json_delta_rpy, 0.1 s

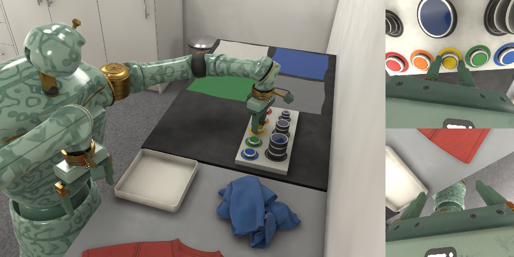R 451 -112 913, 0 0 -100, 0 -100 0, 110. L 587 477 821, 0 0 -100, 0 -100 0, 37. Base. Camera 994 -426 1553, -48 63 -61, 80 60 0

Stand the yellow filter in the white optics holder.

{"left": {"position": {"x": 0.1, "y": -1.0, "z": -2.0}, "grip": 0.31}}
